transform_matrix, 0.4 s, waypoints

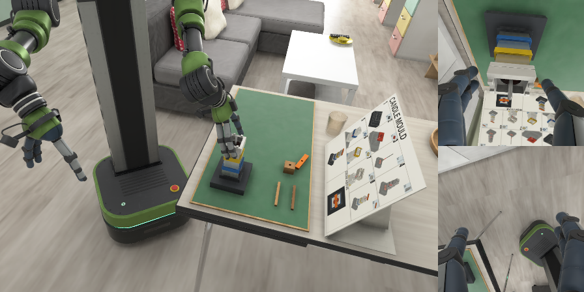R 600 -289 979, 13 -1 -99, -75 -66 -9, 126, tips 0 -75 146, 12 74 147, -12 74 147. L 612 185 923, 29 29 -91, -73 69 -1, 97, tips 0 57 150, 12 -58 151, -12 -58 150. Base. Camera 1228 -200 1518, -67 36 -65, 43 90 6
right matrix: 0.654 -0.746 0.129 0.600 -0.751 -0.660 -0.010 -0.289 0.093 -0.091 -0.992 0.979; gripper: 0.126; thumb: 0.000 -0.075 0.146; index: 0.012 0.074 0.147; middle: -0.012 0.074 0.147
left matrix: -0.620 -0.727 0.293 0.612 -0.666 0.686 0.294 0.185 -0.415 -0.013 -0.910 0.923; gripper: 0.097; thumb: 0.000 0.057 0.150; index: 0.012 -0.058 0.151; middle: -0.012 -0.058 0.150
base: 0.000 0.000 0.000

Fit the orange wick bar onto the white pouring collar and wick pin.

right matrix: 0.653 -0.746 0.130 0.600 -0.751 -0.660 -0.011 -0.289 0.094 -0.091 -0.991 0.980
left matrix: -0.620 -0.727 0.293 0.612 -0.666 0.686 0.293 0.185 -0.415 -0.013 -0.910 0.923; gripper: 0.126; thumb: 0.000 0.075 0.145; index: 0.012 -0.074 0.147; middle: -0.012 -0.074 0.146
